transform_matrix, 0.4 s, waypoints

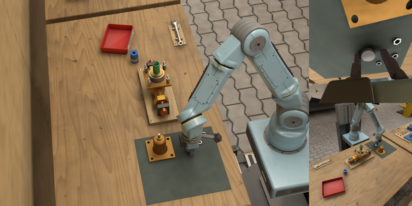R 454 60 22, -1 0 -100, 0 -100 0, 44. Base. Camera 693 1013 1480, -8 -64 -77, -98 18 -5
matrix: 1.000 0.004 -0.006 0.454 0.004 -1.000 -0.002 0.060 -0.006 0.002 -1.000 0.022; gripper: 0.044
base: 0.000 0.000 0.000

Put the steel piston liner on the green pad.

matrix: 1.000 0.005 -0.005 0.456 0.005 -1.000 -0.002 0.058 -0.005 0.002 -1.000 0.071
